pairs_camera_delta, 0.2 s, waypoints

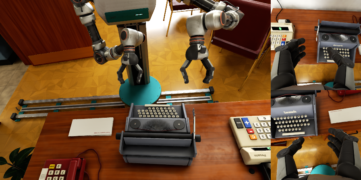R -27 -51 940, 3 99 12, -99 1 14, 68, tips 0 -43 145, 23 43 147, 0 43 147, -23 43 147. L 263 -44 747, 3 100 9, -99 1 14, 62, tips 0 41 145, 23 -38 146, 0 -38 146, -23 -38 146. Camera 851, -11 -64 -76

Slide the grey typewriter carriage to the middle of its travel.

R: position x=+0 y=-12 z=-4 rotation rx=-0.9 ry=-0.2 rz=+0.5 grip=+4 thumb thumb_x=+0 thumb_y=-2 thumb_z=+0 index index_x=+0 index_y=+0 index_z=+0 middle middle_x=+0 middle_y=+1 middle_z=+0 ring ring_x=+0 ring_y=+0 ring_z=+0 | L: position x=-1 y=-11 z=-3 rotation rx=-0.7 ry=+0.0 rz=+0.2 grip=+3 thumb thumb_x=+0 thumb_y=+1 thumb_z=+0 index index_x=+0 index_y=-2 index_z=+0 middle middle_x=+0 middle_y=-2 middle_z=+0 ring ring_x=+0 ring_y=-2 ring_z=+0
